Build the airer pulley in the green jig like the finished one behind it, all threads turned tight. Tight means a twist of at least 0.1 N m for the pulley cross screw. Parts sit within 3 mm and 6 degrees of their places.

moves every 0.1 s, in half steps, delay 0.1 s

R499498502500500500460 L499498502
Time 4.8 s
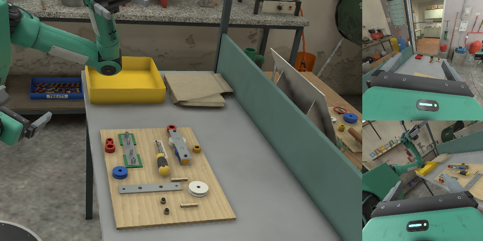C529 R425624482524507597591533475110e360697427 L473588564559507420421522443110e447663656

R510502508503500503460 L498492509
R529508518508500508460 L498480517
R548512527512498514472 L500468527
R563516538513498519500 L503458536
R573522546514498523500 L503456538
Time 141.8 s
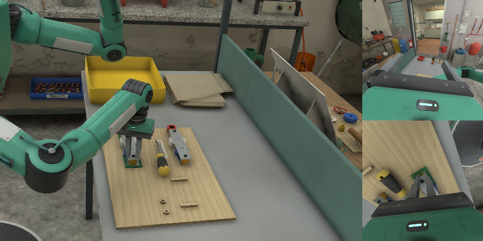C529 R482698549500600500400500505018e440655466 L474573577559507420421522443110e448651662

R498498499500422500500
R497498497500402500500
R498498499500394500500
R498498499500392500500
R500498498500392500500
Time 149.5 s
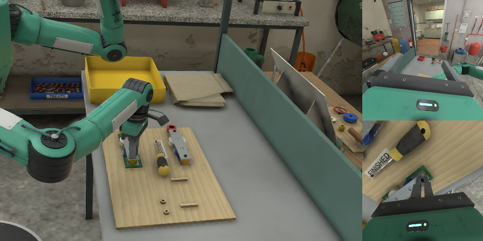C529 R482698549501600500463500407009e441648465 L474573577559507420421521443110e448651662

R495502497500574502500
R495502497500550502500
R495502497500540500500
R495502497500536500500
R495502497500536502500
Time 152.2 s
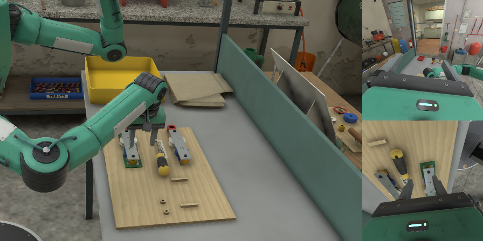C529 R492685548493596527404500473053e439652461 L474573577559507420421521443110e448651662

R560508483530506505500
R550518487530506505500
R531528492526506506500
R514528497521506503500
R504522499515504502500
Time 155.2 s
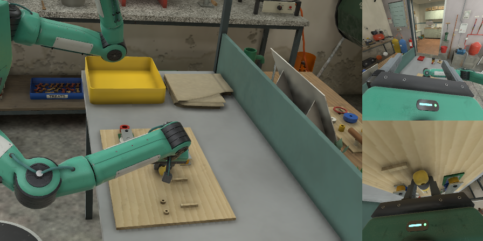C529 R506703546490582557402501481033e434665463 L474573577559507420421522443110e448651662

hold
R498494499
R498490499
R498486499501500498500
R498484499501498498500
R498484499502490493500
R498484500505484486500
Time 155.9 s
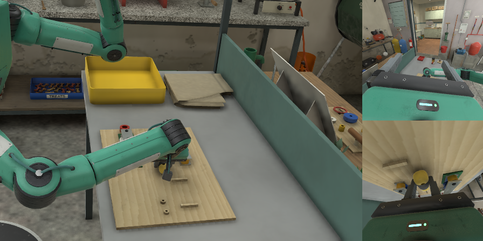C529 R506700546490582557403504478033e434664462 L474573577559507420421522443110e448651662

R498484500507480480500
R498482500511476477500
R498482500511474477500
R498482500508472475500
R496482501508472475500
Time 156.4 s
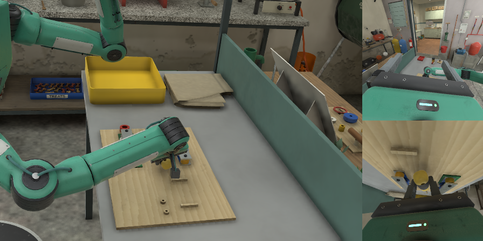C529 R506696546493579562413526457033e433665460 L474573577559507420421522443110e448651662

R496480501508474475500
R496482501511474477500
R494482501511474477500
R492484502508474475500
R492482502508472475500
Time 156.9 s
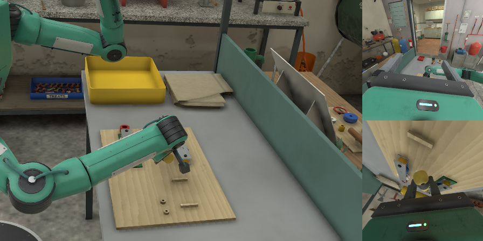C529 R505692547495574567435549441033e432666458 L474573577559507420421522443110e448651662

R492482502509472477500
R492484500509474477500
R490480500508474475500
R488474503510474475500
R486470503511474477500
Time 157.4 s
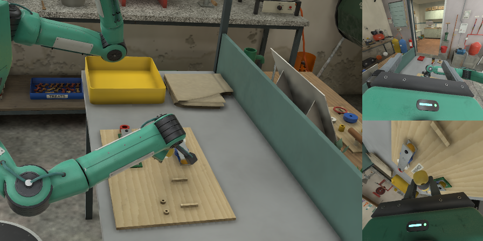C529 R503687547494570571462564433033e431667457 L474573577559507420421522443110e448651662

R486470501509472477500
R486472501508472475500
R488472501508474475500
R486470501509474477500
R484470502509474477500e502504508
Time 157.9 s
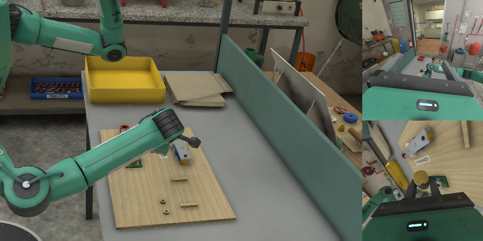C529 R500679548490565575500576434033e431666455 L474573577559507420421522443110e448651662

R484472504509474477500
R486470503510472475500
R486470501510472475500
R484472502509474477500
R484472502509474477500
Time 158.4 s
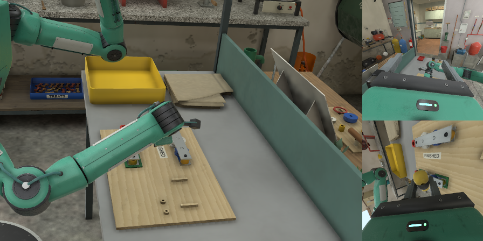C529 R496671549485561578533577446033e431666456 L474573577559507420421522443110e448651662

R484472502509474477500
R484472502509474477500
R484472502508472475500
R484472502508472475500
R484474502509474477500
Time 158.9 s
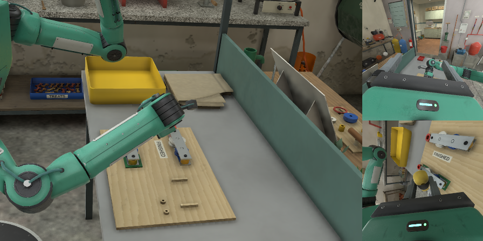C529 R493664549479559578563569464033e432665457 L474573577559507420421522443110e448651662

R484476500509474477500
R484476500510472475500
R484476500510472475500
R484478500509474477500
R484480500509474477500
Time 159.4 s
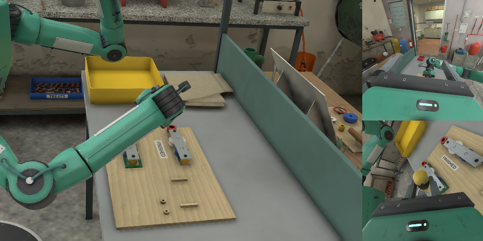C529 R489658549472558577583554489033e433664459 L474573577559507420421522443110e448651662

R484482502509474477500
R484482502508474475500
R485484499508474475500
R485486499509472477500
R484488500509472477500
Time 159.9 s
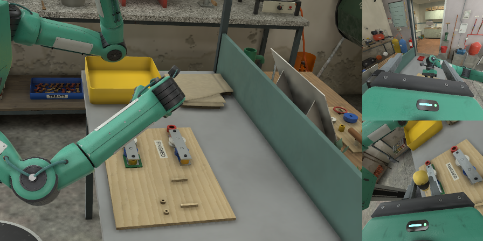C529 R485655550466558574593533516033e435662461 L474573577559507420421522443110e448651662

R485490499508474475500
R485492499508474475500
R485496499509474477500
R487500499507474478500
R491502498507478480500
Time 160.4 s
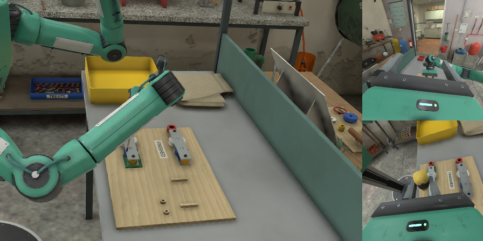C529 R482654550462561569590510542033e436662462 L474573577559507420421522443110e448651662

R494502500506482484500
R496502499503486489500e503488497
R498500499502492493500e503482489
R499500496
R498502499501500498500
